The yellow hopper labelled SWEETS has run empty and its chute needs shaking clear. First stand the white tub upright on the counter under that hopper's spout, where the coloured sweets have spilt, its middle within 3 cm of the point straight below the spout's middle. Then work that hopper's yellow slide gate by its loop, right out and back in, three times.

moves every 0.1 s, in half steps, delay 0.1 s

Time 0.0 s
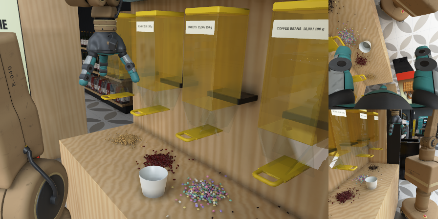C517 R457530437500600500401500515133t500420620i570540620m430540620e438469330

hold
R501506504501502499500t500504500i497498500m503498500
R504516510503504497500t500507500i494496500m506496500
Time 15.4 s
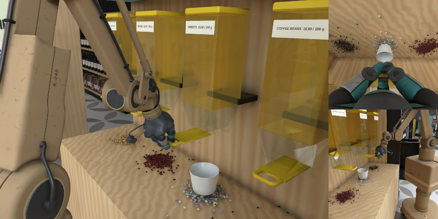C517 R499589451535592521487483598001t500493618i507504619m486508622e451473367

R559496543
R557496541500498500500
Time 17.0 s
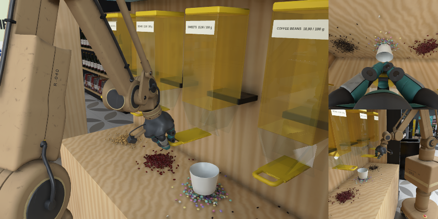C517 R499589451534592521486483598001t500493618i507504619m486508622e451473367

R559494543
R559494543
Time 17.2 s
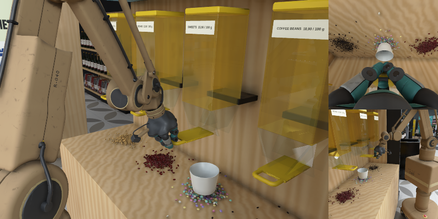C517 R503589454534592521486483598001t500492618i507504619m486508622e453474369

R547494535
R531494522
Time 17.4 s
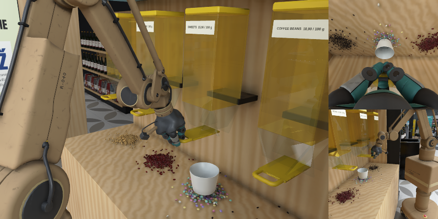C517 R509589458534592520486483598001t500492618i507504619m486508622e455476373

R517494514
R499494499
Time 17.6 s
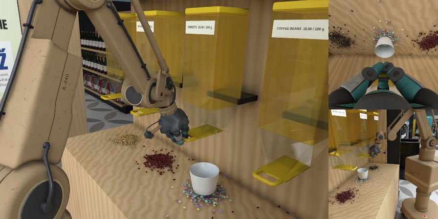C517 R511589460534592520486483598000t500492618i507504619m486508622e457477375

R481494488
R458494471
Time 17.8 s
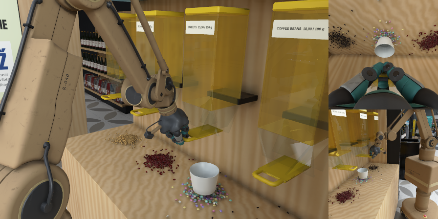C517 R511589460534592521486483598001t500493618i507504619m486508622e457477375

R438494454
R440494456
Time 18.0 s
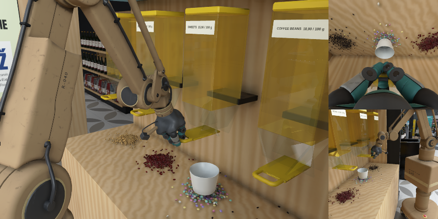C517 R506589456535592521486483598001t500493618i507504619m486508622e455476373

R451494464
R466494475
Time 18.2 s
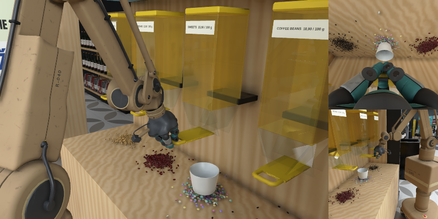C517 R501589452535591521486483598001t500493618i507504619m486508622e453474369

R480494483
R499494499
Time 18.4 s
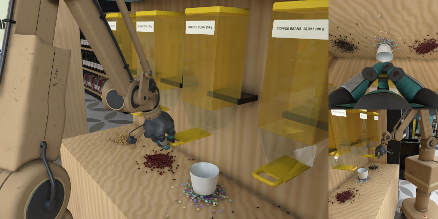C517 R499589451535591521486483598001t500493618i507504619m485508622e451473367

R513494510
R536494526
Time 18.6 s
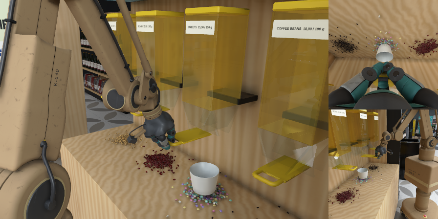C517 R499589451534592521486483598000t500492618i507504619m486508622e451473367

R557494541
R559494543m529483468
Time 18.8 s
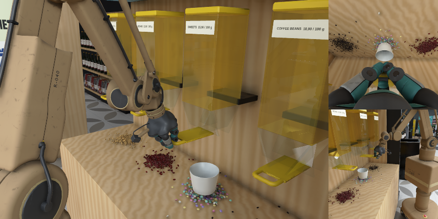C517 R503589454534592521486483598000t500492618i507504619m486508622e453474370

R547494535
R530494524
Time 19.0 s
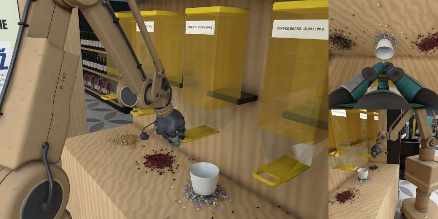C517 R509589458534592521486483598000t500492618i507504619m486508622e455476373

R520494514
R511494508
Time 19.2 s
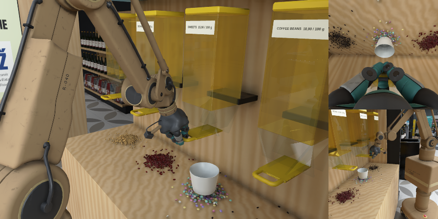C517 R511589460534592520486483598000t500492618i507504619m487508622e457477375

hold
hold
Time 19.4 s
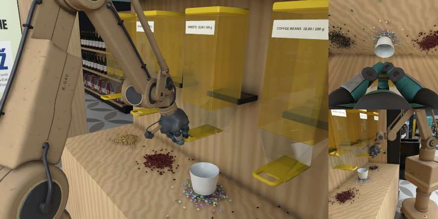C517 R511589460534592521486483598000t500492618i507504619m487508622e457478375

hold
hold
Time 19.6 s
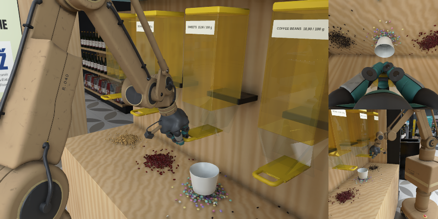C517 R511589460534592521486483598000t500492618i507504619m487508622e457477375

hold
hold
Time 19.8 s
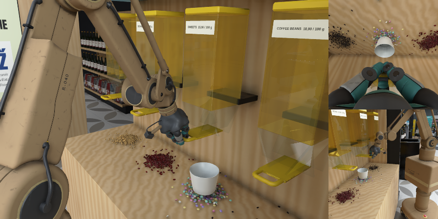C517 R511589460534592521486483598000t500492618i507504619m487508622e457477375

R504494504t500511492i484491485m517490487
R501494501t500501500i499500500m501500500
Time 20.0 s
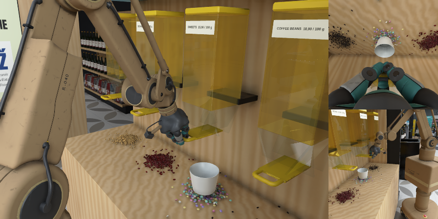C517 R511589460534592521486483598000t500492618i507504619m487508622e457477375

R500494500t500499500i500500501m500500499
R499494499m498501497
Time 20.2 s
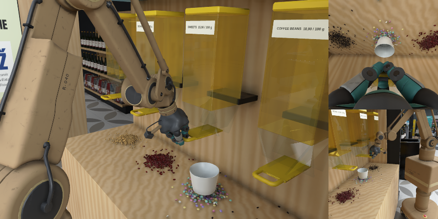C517 R511589460534592521486483598004t500491619i509505620m484509623e457477375

R497486497t500498499m498501497
R493472493t500499499i499500500m500500496
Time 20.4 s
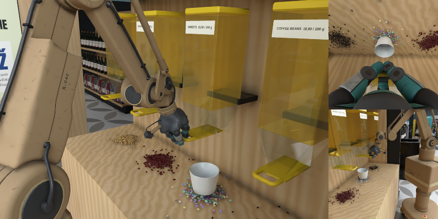C517 R511588460534592521486483598007t500490619i510505620m483510622e457477374

R486452489t500496499i502501501m498501496
R477436486t500497498m501500495
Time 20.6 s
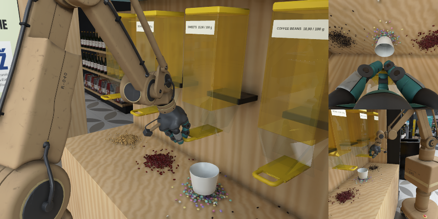C517 R510585459534592521486483598011t500488619i511506621m481511621e456476373

R470436482t500493499i505503502m496502498
R469440481t500491501i510506499m493504501
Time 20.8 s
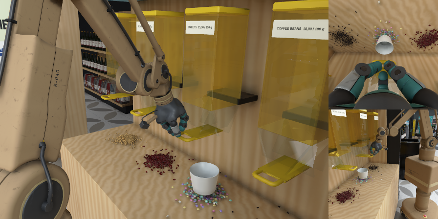C517 R507578457535592521486483598012t500486618i511506621m482511617e453474367

R471454481t500489501i512507498m490506502
R477470486t500488502i515509500m489506502
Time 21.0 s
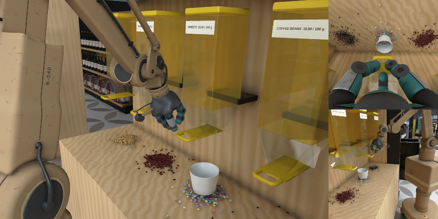C517 R504572455535592521486483598021t500480618i514508620m478513618e449471361

R487484493t500488501i513508500m488507501
Rt500488501i512507501m488507501
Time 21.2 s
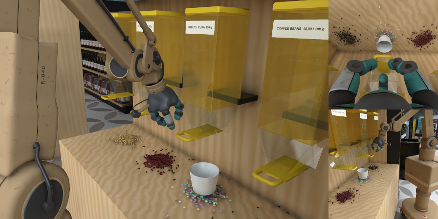C517 R501569454535591521486483598036t500473619i522513620m472516619e447470357

Rt500491500i509505499m492505500
Ri506503500m496502500
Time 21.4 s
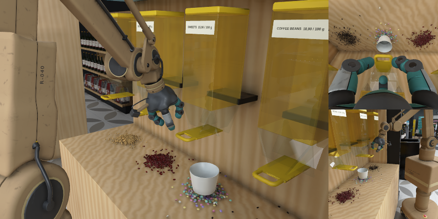C517 R501569454535591521486483598051t500466620i529517620m465520620e447470356

hold
R500500500m501499500
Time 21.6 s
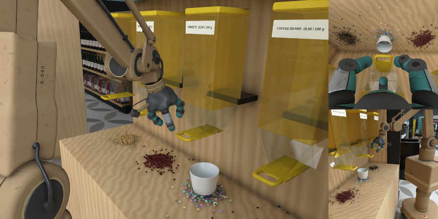C517 R501569454535591521486483598057t500463620i532518620m463521619e447470356

Rm502499500
Rm502499500
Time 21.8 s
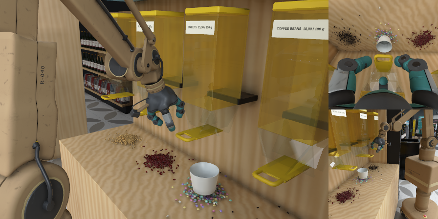C517 R501569454535591521486483598058t500462619i533519620m463521619e447470356

Rm503498500
hold
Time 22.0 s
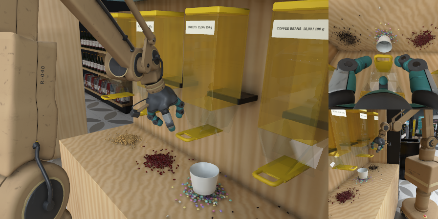C517 R501569454535591521486483598057t500462619i533519620m465520619e447470356

hold
hold
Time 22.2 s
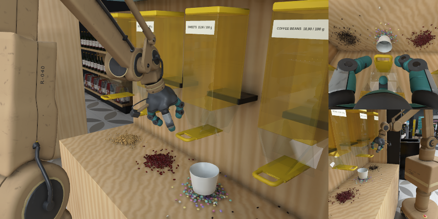C517 R501569454535591521486483598056t500462619i533519620m466520619e447470356

done
